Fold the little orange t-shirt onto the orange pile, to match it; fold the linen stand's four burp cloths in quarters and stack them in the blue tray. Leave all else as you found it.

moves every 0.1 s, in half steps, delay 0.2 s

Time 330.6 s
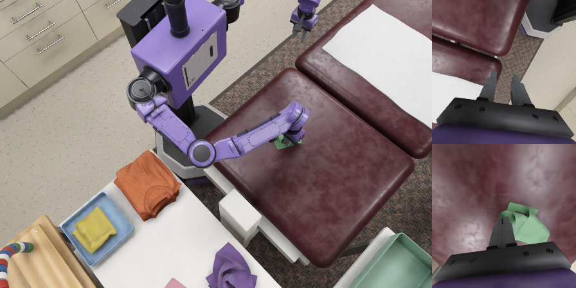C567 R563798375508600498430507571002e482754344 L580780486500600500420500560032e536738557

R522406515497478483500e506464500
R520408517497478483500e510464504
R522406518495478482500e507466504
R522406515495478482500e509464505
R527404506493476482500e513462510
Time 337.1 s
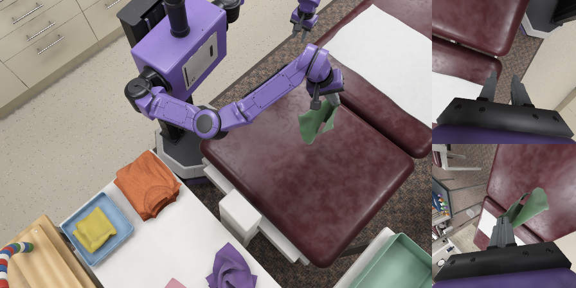C567 R587726376552585496416553510002e491724356 L580780486500600499420500560032e536737557

hold
hold
hold
hold
hold
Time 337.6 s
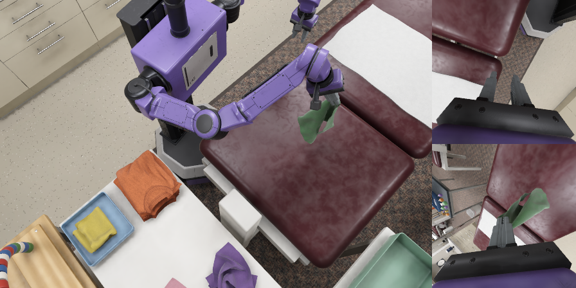C567 R587726376552585496416553510002e491724356 L580780486500600499420500560032e536737557

hold
hold
hold
hold
hold
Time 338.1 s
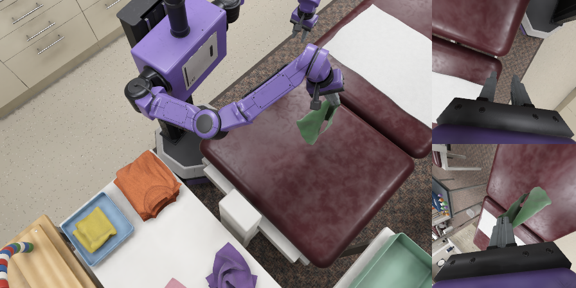C567 R587726376552585496416553510002e491724356 L580780486500600499420500560032e536737557

hold
hold
hold
hold
hold
hold
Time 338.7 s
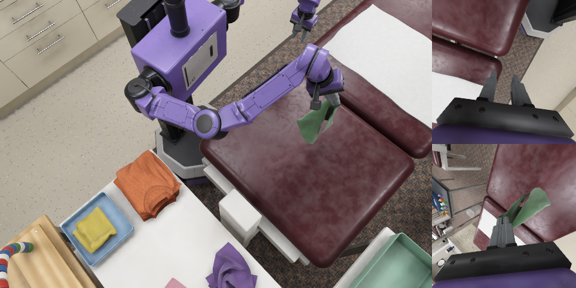C567 R587726376552585496416553510002e491724356 L580780486500600499420500560032e536737557

hold
R500500506507512498500
R500502511514526500500
R502502516520534500500
R502502518521536501500
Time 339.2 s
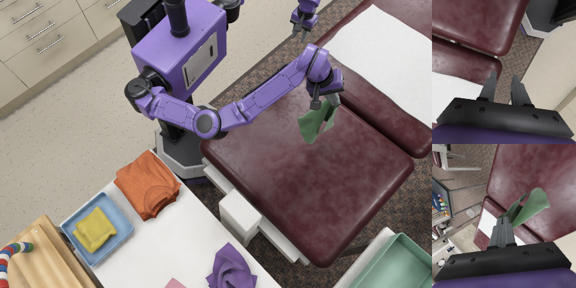C567 R587726377553585496416553514002e491724357 L580780486500600500420500560032e536737557

R502500518524538501500e505494513
R500500517524538501500e506496511
R500502517524538501500
R500502517523538499500
R500502517521538501500
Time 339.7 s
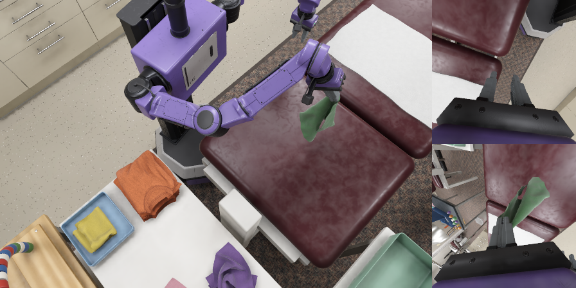C567 R587726380551586496424547545002e491722359 L580780486500600499420500560032e536737557

R500502517523538502500
R502500518524538501500
R502502518524538501500e505496513
R500502517523536499500e509498511
R500502517523536499500
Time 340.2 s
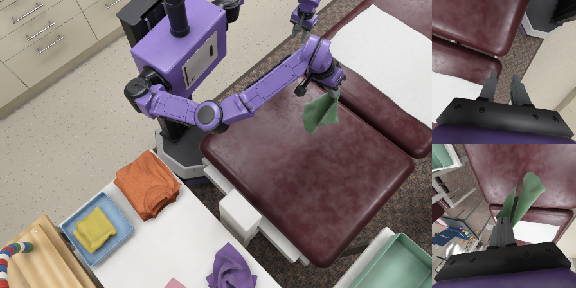C567 R588727384549587496441537572002e492720361 L580780486500600499420500560032e536737557

R500502517523538499500
R502500518524538501500
R502500518523538502500
R502502518523536502500
R500502517523538499500e503498508
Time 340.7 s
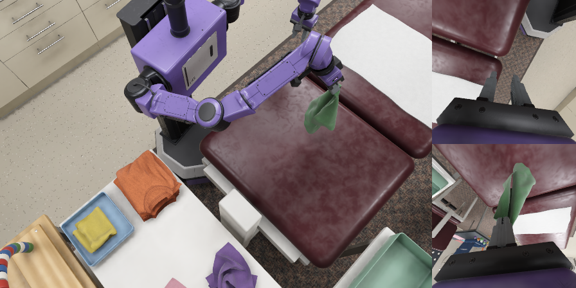C567 R588727388548588497464523590002e493719363 L580780486500600500420500560032e536737557

R500502517523538499500e502500507
R500500517523538499500e504498510
R502500518524536501500
R502502518524536501500
R502502518524538501500
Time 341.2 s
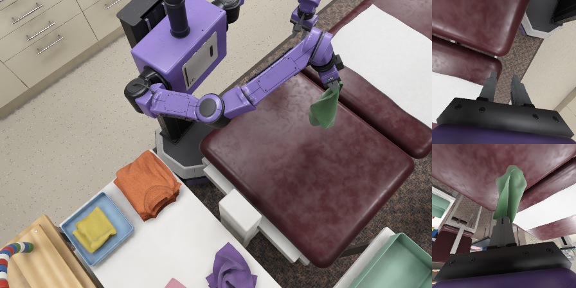C567 R588728392547588499491506599002e493718365 L580780486500600500420500560032e536738557

R500502517523538502500
R500502517523538502500
R502500518521536501500e504498510
R502500518523536499500
R502502518523538499500
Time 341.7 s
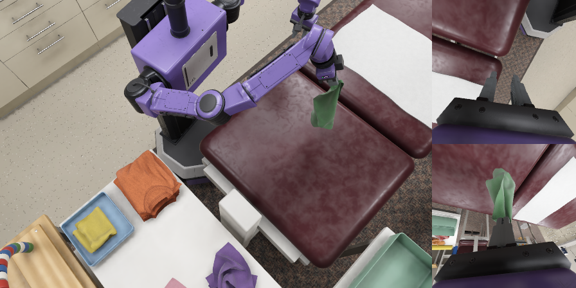C567 R589728396546589501519489598002e493716367 L580780486500600500420500560032e536738557

R499506513521536501500
R480524498517526505500
R463548478510516510500e485526447
R447566463507508513500e480538428
R442572456505504515500e470540427
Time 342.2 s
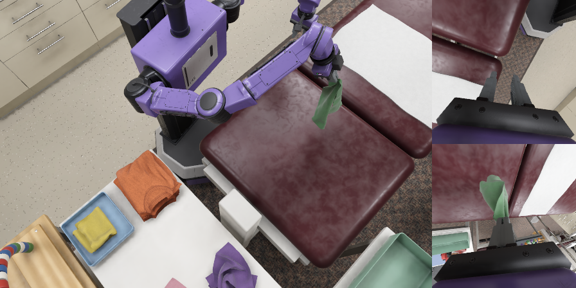C567 R588731398546589503542476588002e492717363 L580780486500600499420500560032e536737557

R440574456505504515500e467536430
R440574459505504515500e469536437
R440574459505504515500e466536440
R440574459503502517500e462534444
R440574456503502517500e465534450
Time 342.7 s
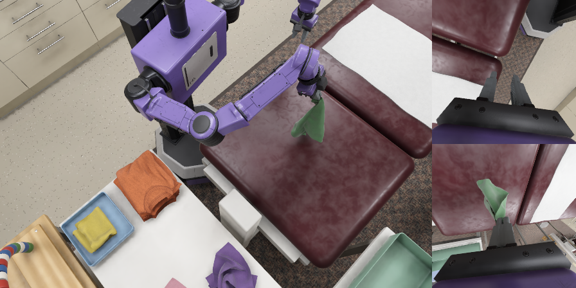C567 R576746390537593504548477585002e485726348 L580780486500600499420500560032e536738557

R441574457505502518500e462538453
R441572457505504515500
R440574459505504515500
R440572459505504515500
R440572459505504515500e455538463
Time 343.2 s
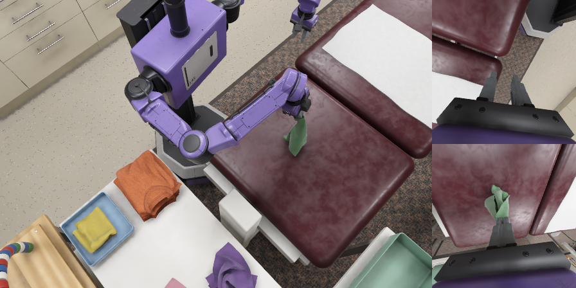C567 R563762381527596507552480583002e476734338 L580780486500600499420500560032e536737557

R441568457502502513500
R441566457500502508500
R440564456500502506500
R440562456502502504500e437540467
R440562456
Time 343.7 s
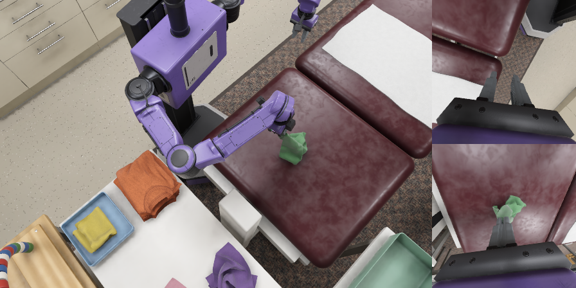C567 R550776372519598508555483581002e465741330 L580780486500600499420500560032e536737557

R440562456502502504500
R441562457
R441562457502502504500
R441564457e432530485
R440564456502502504500e429532487
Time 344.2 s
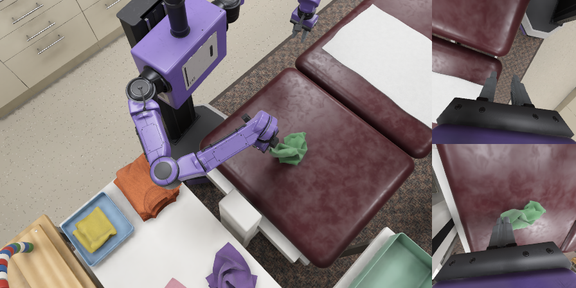C567 R537790363517598509557483580002e450748324 L580780486500600499420500560032e536737557

R440564456e431530492
R443558459502502504500e432520493
R460540473e452510495
R478520485e479506499
hold
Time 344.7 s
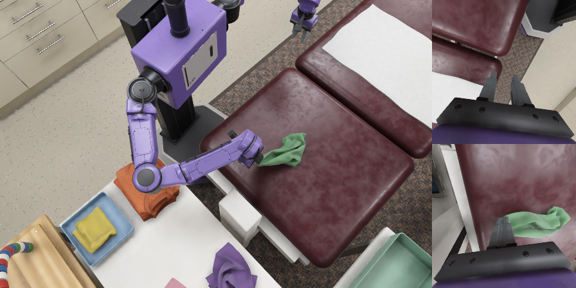C567 R525803354515598510558483580002e436753322 L580780486500600499420500560032e536738557

hold
hold
R500500500
L497502477500502500503
L494506439
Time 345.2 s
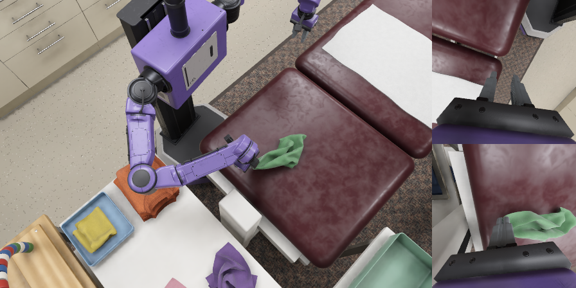C567 R523805353514599510558484580002e435754322 L580780486500600499420500560032e536738557

L492510401500504500506
L492512381500506500500
L489510376500506500503
L487510377500506500500
L487510377500506500504
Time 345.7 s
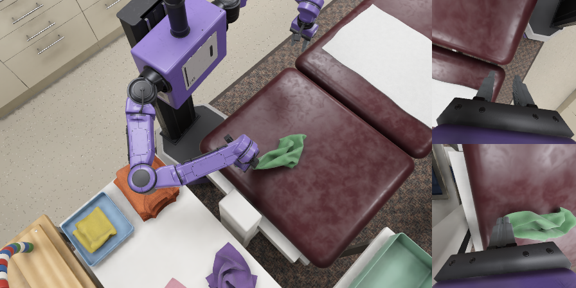C567 R523805352514598510558484580002e435754322 L578781470500600500421500562042e552739546

L489512376499506499500
L489512376499506499503
L489512376499506499500e560516386
L489514379499506499500
L486518384497506500500
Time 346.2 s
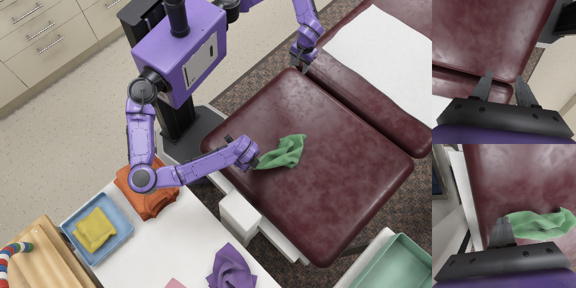C567 R523805353514599510558484580002e435754322 L576784444500600501424500565049e569741524

L486524390497506500504
L488526394499506501500
L488526394500506500500
L488526394499506499500
L488526394499506499504
